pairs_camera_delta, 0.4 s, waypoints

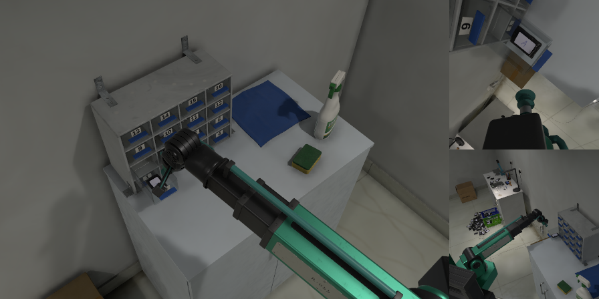R -159 61 1156, -33 35 88, 93 26 25, 40. Camera 1187, 0 -62 -79

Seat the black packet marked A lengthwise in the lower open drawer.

position x=+26 y=+9 z=-40 rotation rx=+6.1 ry=-5.9 rz=+4.7
